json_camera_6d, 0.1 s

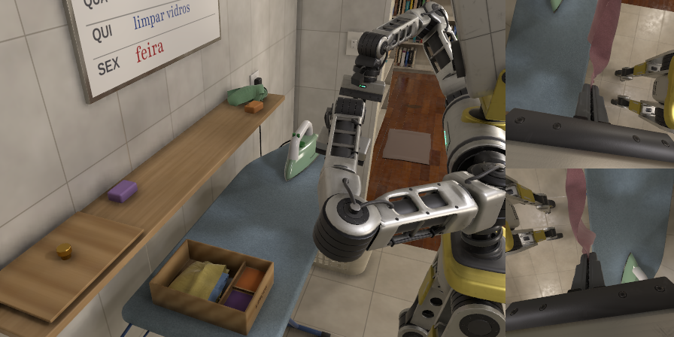R 278 -127 1149, -13 90 41, -96 -22 17, 2. L 209 1 1016, 8 54 84, 92 29 -28, 2. Base. Camera 1653, -2 -87 -50
{"right": {"position": [0.278, -0.127, 1.149], "rotation": [-0.246, 0.369, -0.896, -0.960, -0.219, 0.173], "gripper": 0.002}, "left": {"position": [0.209, 0.001, 1.016], "rotation": [0.393, -0.789, 0.472, 0.916, 0.291, -0.277], "gripper": 0.002}, "base": [0.000, 0.000, 0.000]}

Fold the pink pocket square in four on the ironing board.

{"right": {"position": [0.283, -0.110, 1.161], "rotation": [-0.301, 0.320, -0.898, -0.940, -0.257, 0.223], "gripper": 0.003}, "left": {"position": [0.209, 0.002, 1.014], "rotation": [0.401, -0.713, 0.575, 0.916, 0.292, -0.276], "gripper": 0.003}, "base": [0.000, 0.000, 0.000]}
